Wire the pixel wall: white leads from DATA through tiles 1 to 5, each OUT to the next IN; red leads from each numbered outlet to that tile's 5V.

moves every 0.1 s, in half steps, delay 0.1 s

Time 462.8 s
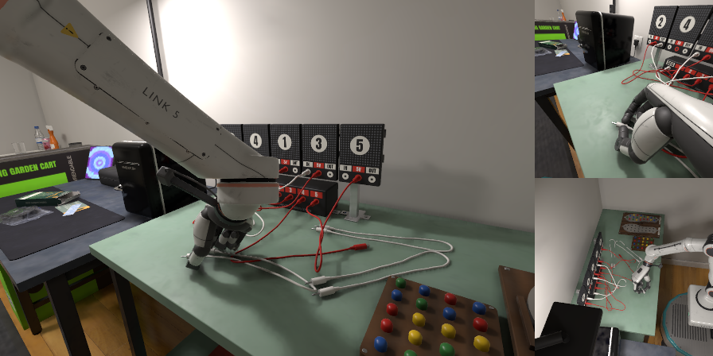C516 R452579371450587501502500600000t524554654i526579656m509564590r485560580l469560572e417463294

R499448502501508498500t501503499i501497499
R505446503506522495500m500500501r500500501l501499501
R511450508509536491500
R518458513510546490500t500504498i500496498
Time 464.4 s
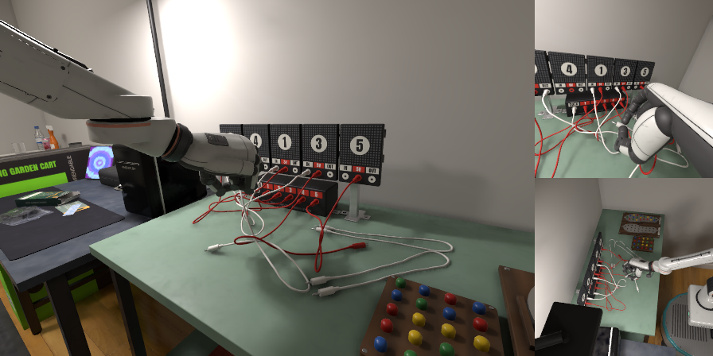C516 R478547392509586551595478521000t525553655i526579657m509564589r486561580l468560572e387457271

R534492539499556512500
R532496538498556513500
R533496536500556514500
R530500537501554516500
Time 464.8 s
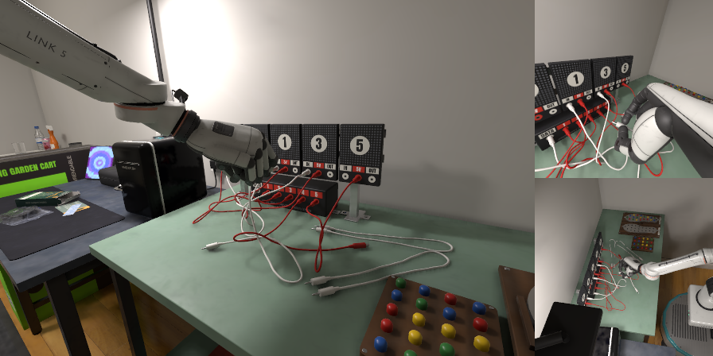C516 R486545398520587546598486485000t525553655i526579657m509564589r486561580l468560572e395458285

R529504535503552517500
R529508538503546517500
R533512546504536515500
R540518558503522510500
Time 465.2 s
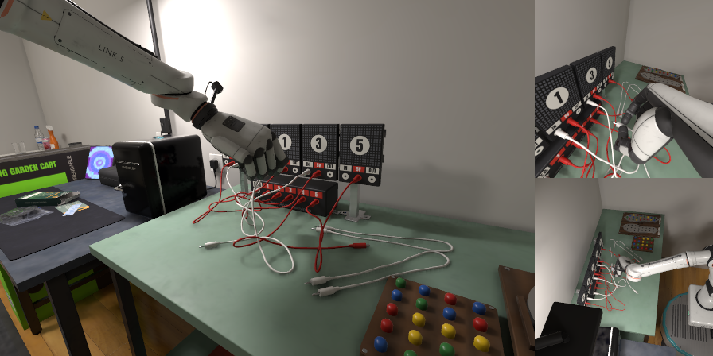C516 R494545406525589538584500445000t525553655i526579657m509564589r486561580l468560572e403463304

R545522564500510503500
R543522563500504500500
R539520555
R528516540
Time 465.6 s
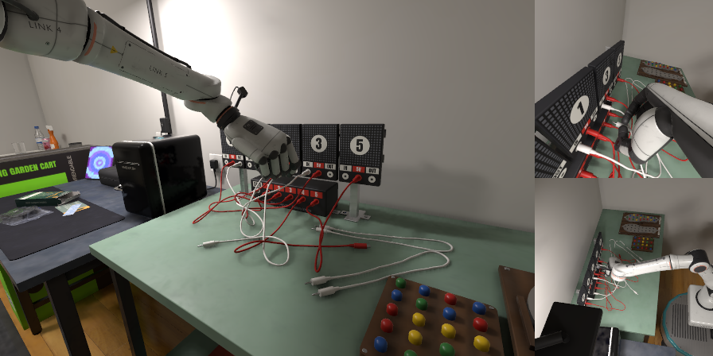C516 R504549419525590536579503438000t525553655i526579657m509564589r486561580l468560572e412473321

R514510525
R503502512
R499502504
R499502502501498498500i501493496r500500499
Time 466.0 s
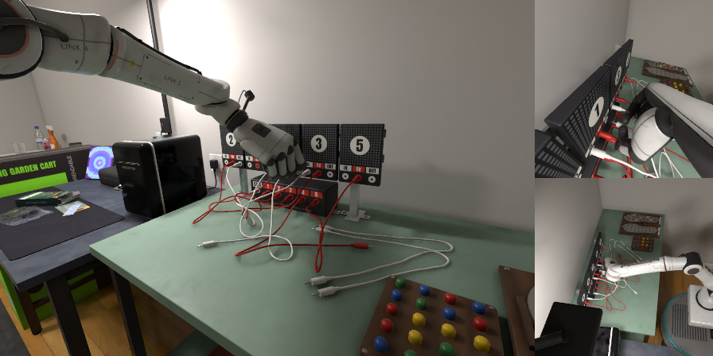C516 R508551424525590536579503439000t525553655i526579657m509564589r486561580l468560572e415478327

Rt500505498i501495498m500500499
Rt500504498i501496498m500500501
Rr500500501l501499501
R499498502496500502500
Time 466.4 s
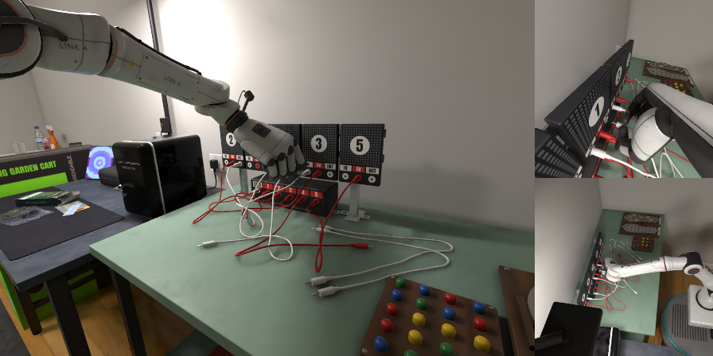C516 R508551424525590537579502439000t524553655i526579657m509564589r486561579l468560572e415478327

R502496504491498506500m500499501l501499502
R505494506486496510500i501495498l501500501
R507494507483496513500
R505496506485496511500
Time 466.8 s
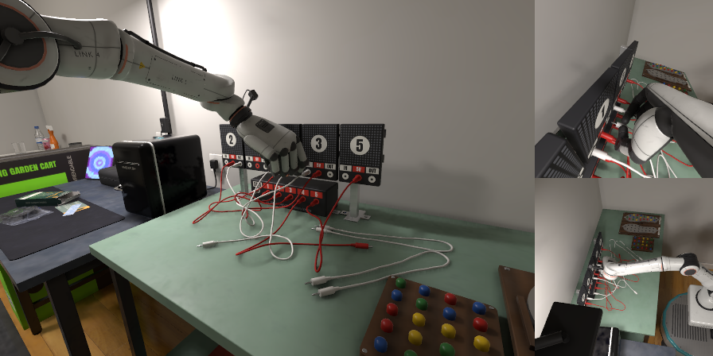C516 R509550424520593530580502440000t524553655i526579657m509563591r486561581l469559573e417481330

R502498504489496509500
R499498502
R497498500499500502500
hold
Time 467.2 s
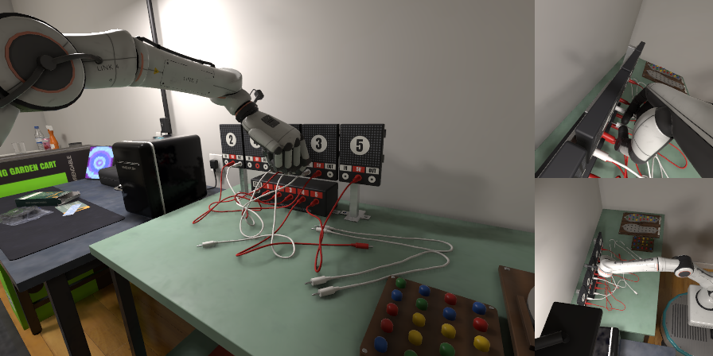C516 R509550425514596523581502442000t524553655i526579657m509563591r486561581l469559573e420486335

hold
hold
R497502500502502497500
R497502500505504496500
R497500500506504495500
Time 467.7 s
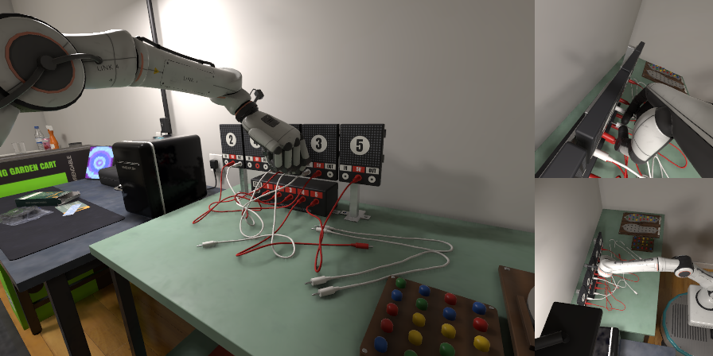C516 R509550425515596524581502441000t524553655i526579657m509563591r486561581l469559573e420486335

R496500499506504495500
hold
hold
hold
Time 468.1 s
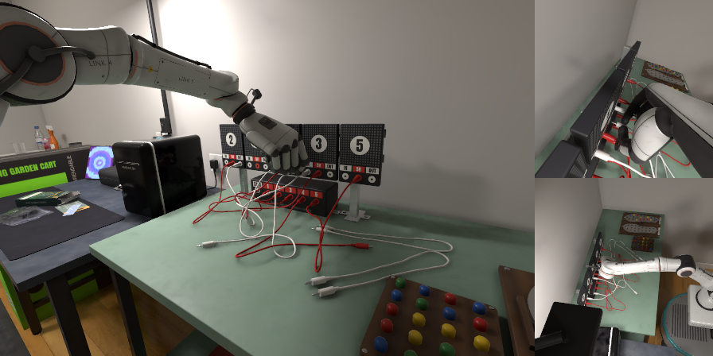C516 R509550425518594527579502439000t524553655i526579657m509563591r486561581l469559573e419484333

R502500501494498501500
R503500502491496506500
R505502503491496506500
R504500505494498505500
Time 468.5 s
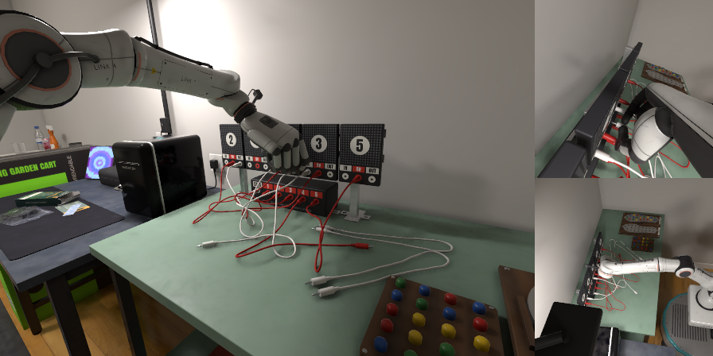C516 R509550425516596524580502440000t524553655i526579657m509563591r486561581l469559573e420486335

R501500506496498502500
R499496504
hold
hold
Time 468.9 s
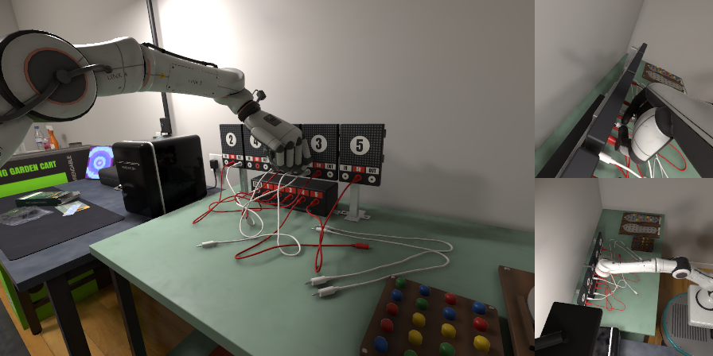C516 R510550426514597521581501442000t524553655i526579657m509563591r486561581l469559573e422490337

R499502502
R499504502501500498500
R500502500506500495500
R497500500513500492500
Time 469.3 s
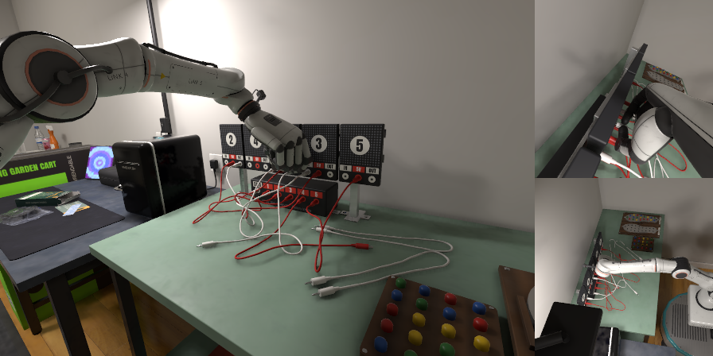C516 R511550426514597521581501442000t524553655i526579657m509563591r486561581l469559573e422490337

R497502500514502490500
R497502500513502489500
R497502500507500493500
R498500499
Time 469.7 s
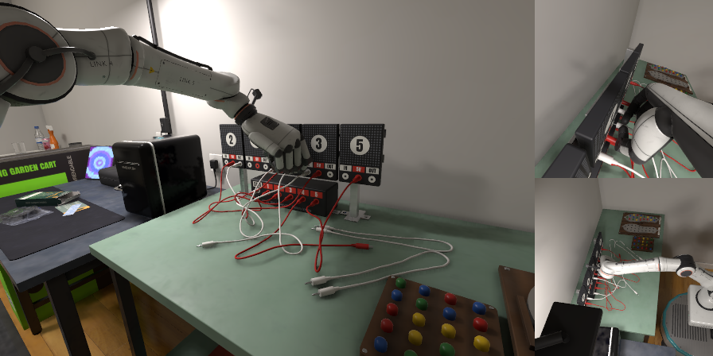C516 R511550427521593530581501441000t524553655i526579657m509563591r486561581l469559573e419484333

R498500499
hold
Rt501505498m500500501r500499501
Rt502509496i501492495
Rt502511495i502490494r499500500
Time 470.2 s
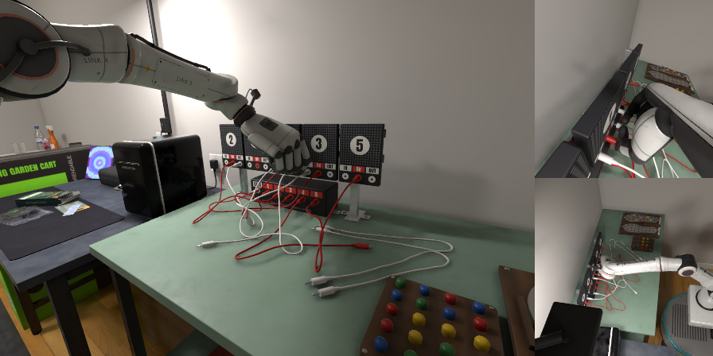C516 R511550427522592531581501441000t524553655i526579657m509563591r486561581l469559574e418483332

Rm500501499r499501499l500500499
Rm500501498r499501498
Rr500501498
R499500502
hold
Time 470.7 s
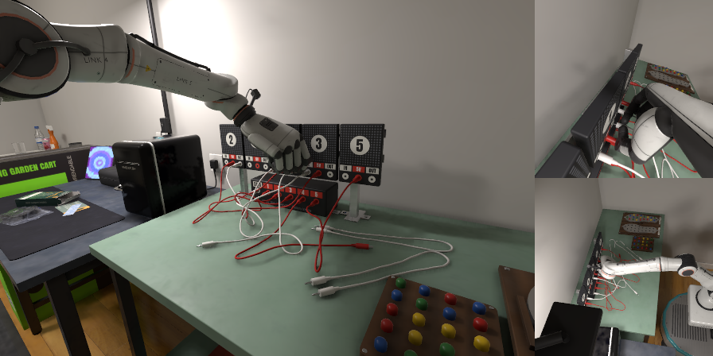C516 R511550427521593531581501441000t524553655i527579657m509564590r485561580l469559573e418483332

R499500504t502512494i501489493
Rt502514493i502487492
R499500504t503517492i503485491
R502500504t504519490i504483489
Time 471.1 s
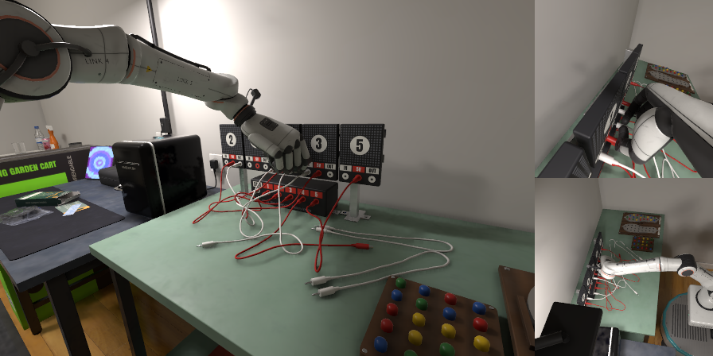C516 R511550427521593531581501441000t524553655i526579657m509564590r486561580l469559573e418483332

Rt504520489i503480488m500500499
R499500504t505522487i503478486
R500500503i505479486
Rt505522488
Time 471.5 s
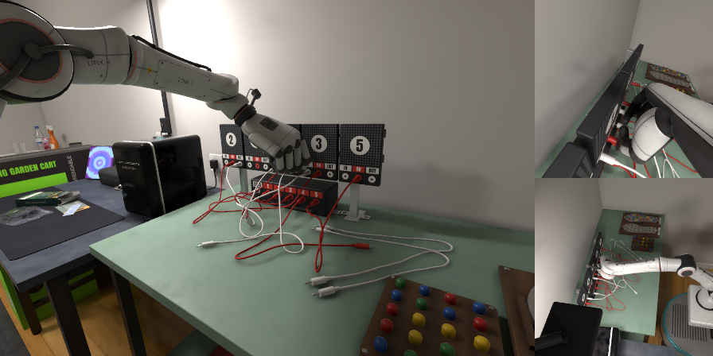C516 R511550428521593531581501441000t523554655i526579657m509564589r486561580l469559573e419484333

R502498504
hold
R500500503
hold
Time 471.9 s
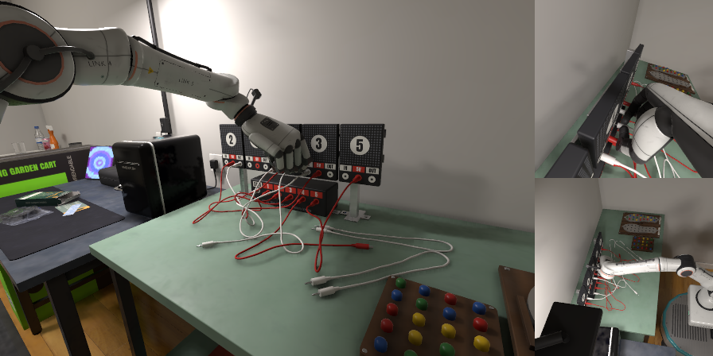C516 R511550428521593531581501441000t522554655i526579657m509564589r486561580l469559573e419484333

hold
Rt506518490i504482489
R500502503t505516492i503485491
R502502504t505514493i503486492
Rt505512494i503488493
R502502504i502489494
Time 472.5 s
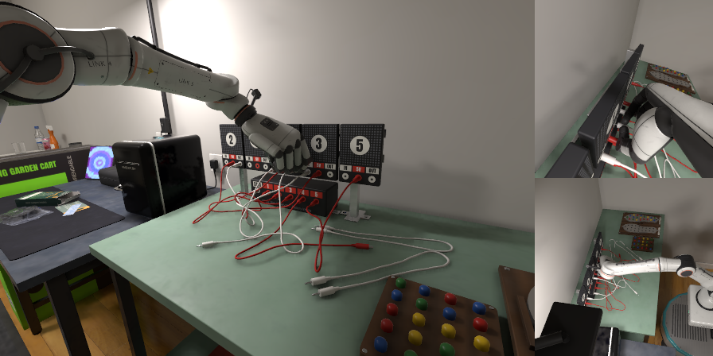C516 R511550428522592531581501441000t523554655i526579657m509564589r486561580l469559573e419484333

Rt504511495
Rt504510495i501490494
hold
R499502502t503510495i502491495
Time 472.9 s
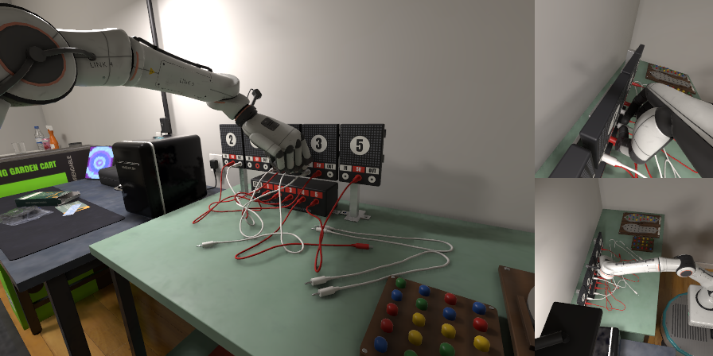C516 R512550428522592531581501441000t524553655i526579657m509564589r486561580l469559573e419485333

hold
Rt502507497i501494497
R498502499t500502499i500498499
Rt500499500i500501500
Rt500498500i500502500
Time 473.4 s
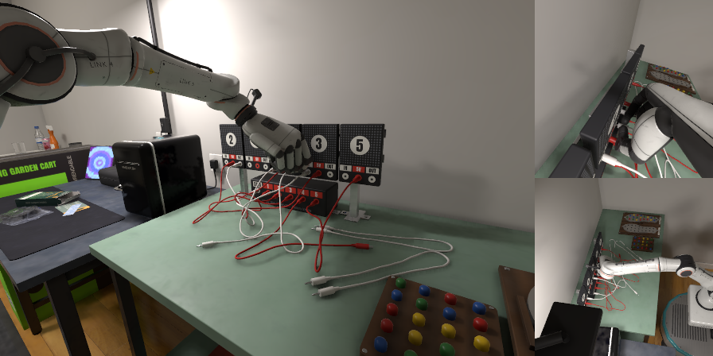C516 R512550428522592531581501441000t524553655i526579657m509564589r486561580l469559573e419484333

R497500498t500498500i500503500
Rt500497500i499504500
Rt500496500i499505500
R495494497t500497500i499505500
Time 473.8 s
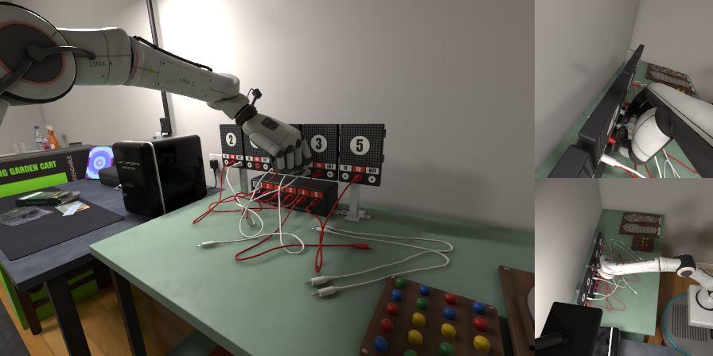C516 R512550428522592531581501441000t524551655i526581657m509564589r486561580l469559573e419484333

R491486491
R483478483504500498500m500499503r500499502l500499502
R476478478505500496500i500499500m500499508r500496505l501497504
R476482478503500495500t500501500m499500510r500497509l501497507
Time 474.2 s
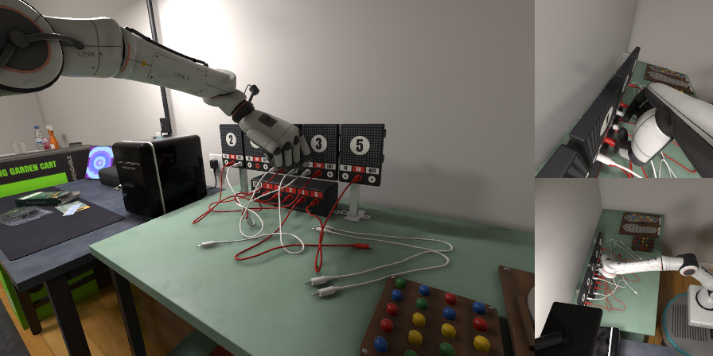C516 R510547426522592532581501441006t524548655i525586657m509564589r486561580l468559573e418481330

R482490484501500496500m499500509r500500506l501499504
R489496492m500500504r500500504l501500503
Rm500500503r500500503l501500502
R497500500500500500500m500500503l501500502
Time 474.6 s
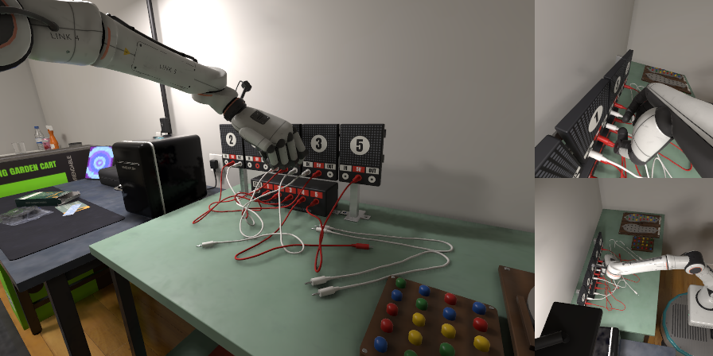C516 R507544423525591534581500442004t524549655i525585657m509563600r486558588l469556579e414476325

R497502500r500500503l500500502
Rm500500503r500500503l500500502
Rt507500508i503492502l500500502
Rt508514506m500500502
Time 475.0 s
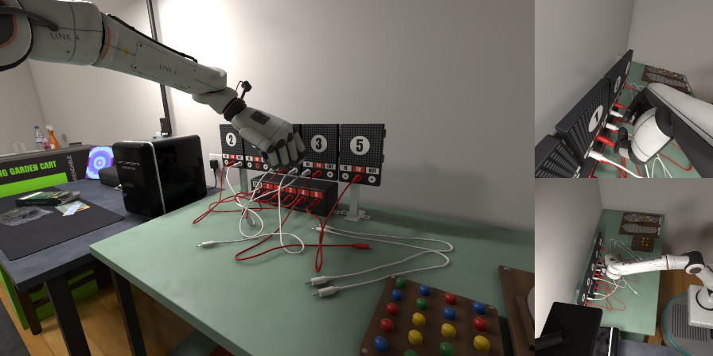C516 R507544423525591534581500442004t524549655i525585657m509562603r486558592l469556582e414476325

Rt507516505i503492502l501500501
Rt502513503i502491501
Rt500504504i501491501
Rt499501504i500491501
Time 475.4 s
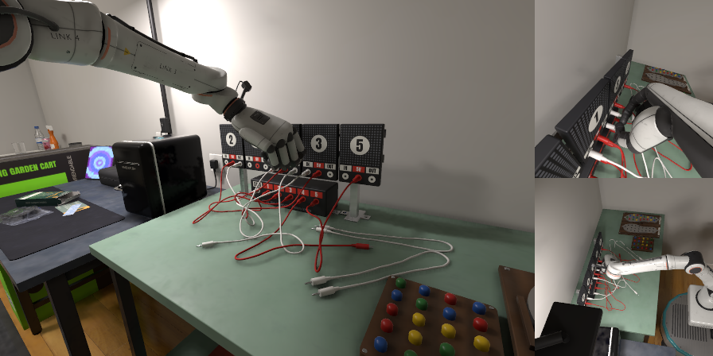C516 R507544423525591534581500442000t532560665i529577662m509562604r486558593l470556583e414476325

Rt500501503i500491500
Rt500501503i500491500
Rt500501503i500494501
Rt499501502i499497502
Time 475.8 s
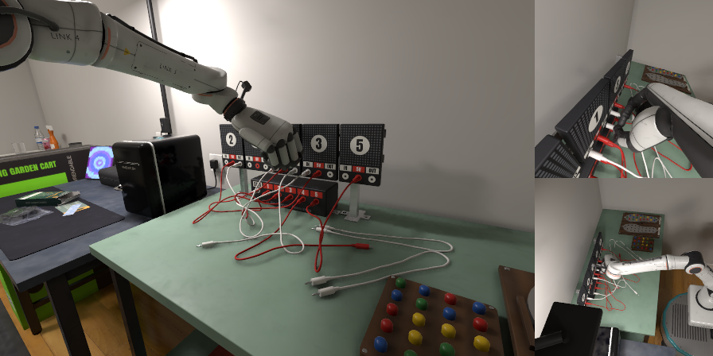C516 R507544423525591534581500442000t532556670i530573667m509562604r486558593l470556583e414476325

Rt499500501i499499502
Rt499499502i500501503
Rt499497503i500502503
Rt499495504i501503503
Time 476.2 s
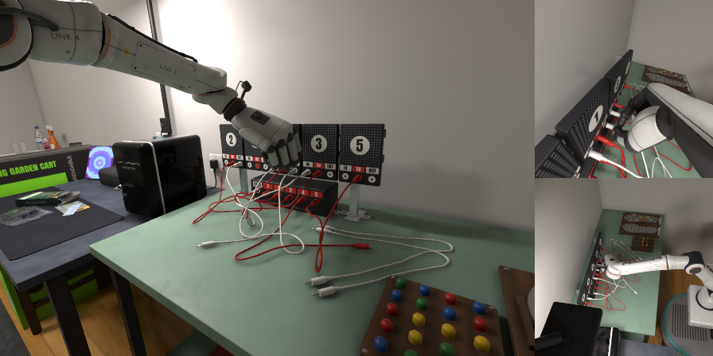C516 R507544423525591534581500442000t531554674i529575671m509562604r486558593l470556583e414476325

R496502499t499495503i500504503
R496506499i500504503
R496512499i500504503
R497516500i500505503
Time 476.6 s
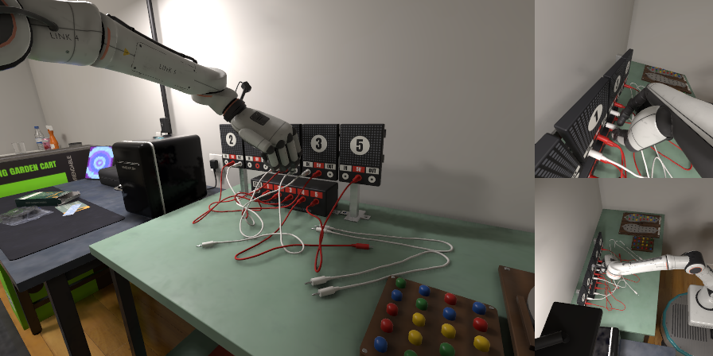C516 R507545423525591534581500442000t529549677i529579675m509562604r486558593l470556583e414476325

R497514500
R498508499
hold
hold
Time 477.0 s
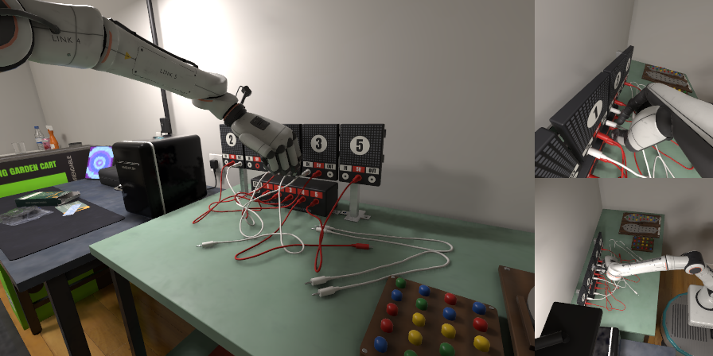C516 R507547422525591534581500442003t529549677i530584678m509562604r486558593l470556583e414476326

hold
R497502500t501511498i500487496
hold
Ri500489497
Rt500509498i499489497
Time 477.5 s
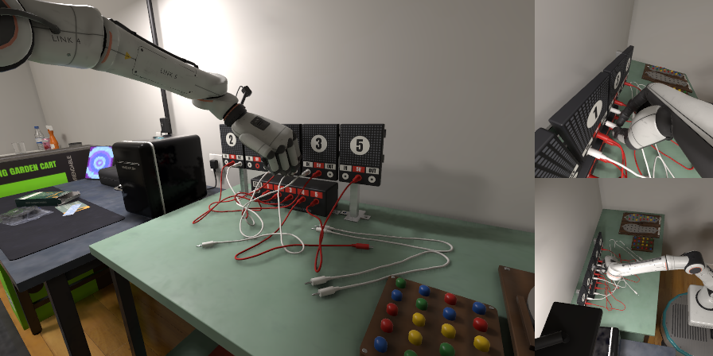C516 R507547422525591534581500442000t530555676i530576676m509562604r486558593l470556583e414476326

Rt500513497i499489497
Rt500518495i499487496
Rt501521493i499485493
Rt501521491i499484492
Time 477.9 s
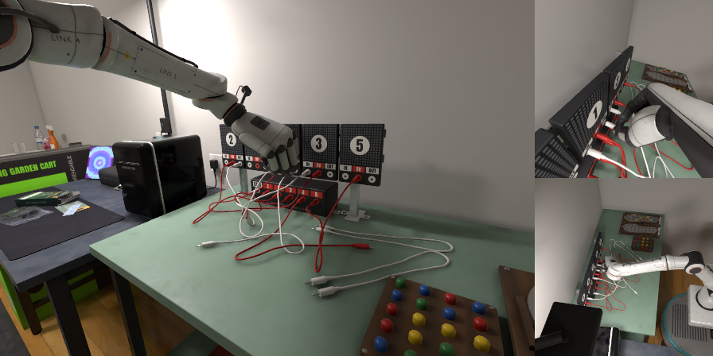C516 R507547422525591534581500442000t529557677i529573676m509562604r486558593l470556583e414476325

Rt501515493i499488494
Rt501505497i499493496
Rt501501499i499495497
Rt501500500i500496498
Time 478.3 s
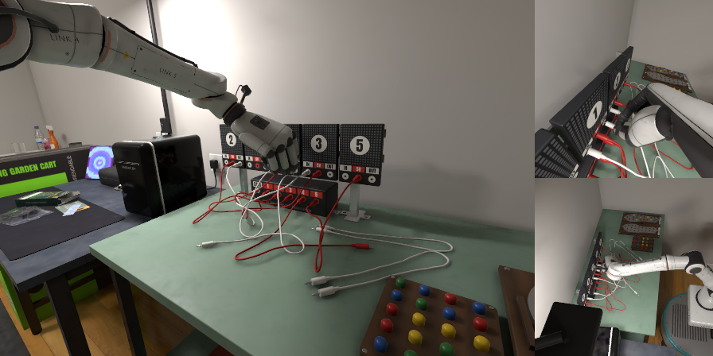C516 R507547422525591534581500442000t529561675i530573676m509562604r486558593l470556583e414476325

Rt504492501i500509502
Rt507487501i500512502
Rt509483502i499511502
Rt506487501i500506501
